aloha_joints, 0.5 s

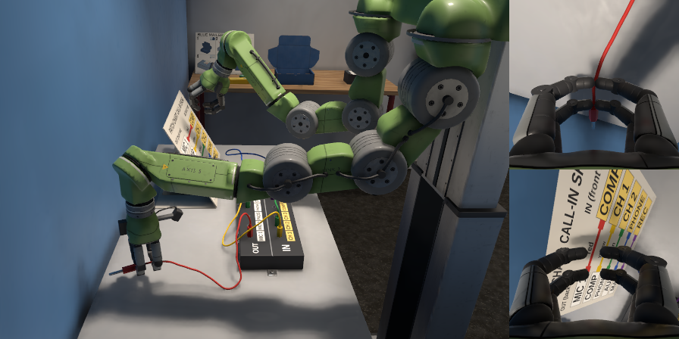R joints 27 -1 64 74 52 -135 -172, 552 -432 259, 45 -21 -87, -87 -31 -38, 15, tips 18 -16 130, 18 16 131, -18 16 130, -18 -16 131. L joints -6 31 36 28 39 -117 -23, 642 134 54, 0 0 -100, -37 93 0, 0, tips 18 8 131, 18 -7 131, -18 -9 130, -18 9 130. Torso joints 708. Base. Camera 452 921 678, -6 -90 -43, -100 5 3
[-0.112, 0.540, 0.625, 0.494, 0.684, -2.036, -0.395, 0.00, 0.018, 0.008, 0.131, 0.018, -0.007, 0.131, -0.018, -0.009, 0.130, -0.018, 0.009, 0.130, 0.475, -0.025, 1.118, 1.292, 0.906, -2.362, -2.995, 0.12, 0.018, -0.016, 0.130, 0.018, 0.016, 0.131, -0.018, 0.016, 0.130, -0.018, -0.016, 0.131, 0.708, 0.000, 0.000, 0.000]

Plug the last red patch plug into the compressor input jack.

[-0.169, 0.187, 1.239, 0.452, 0.909, -2.399, 0.278, 0.00, 0.018, -0.002, 0.124, 0.018, 0.008, 0.121, -0.018, 0.004, 0.123, -0.018, -0.003, 0.122, 0.474, -0.024, 1.117, 1.292, 0.906, -2.361, -2.996, 0.12, 0.018, -0.016, 0.130, 0.018, 0.015, 0.130, -0.018, 0.016, 0.131, -0.018, -0.016, 0.131, 0.708, 0.000, 0.000, 0.000]
